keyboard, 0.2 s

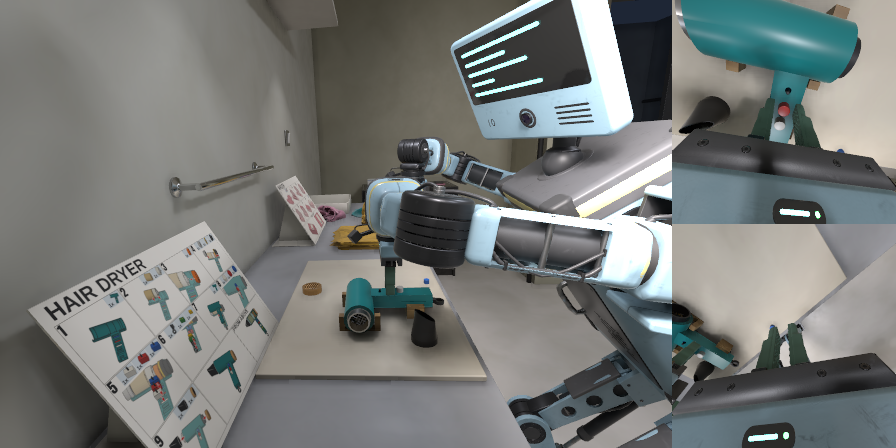R 220 242 993, 0 100 0, 58 0 82, 13. L 112 344 755, -2 100 0, 8 0 100, 27. Base. Camera 424, -1 23 97, 100 5 0

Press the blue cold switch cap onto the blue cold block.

R> d2 f13 s8 e4 z18 L> r14 s2
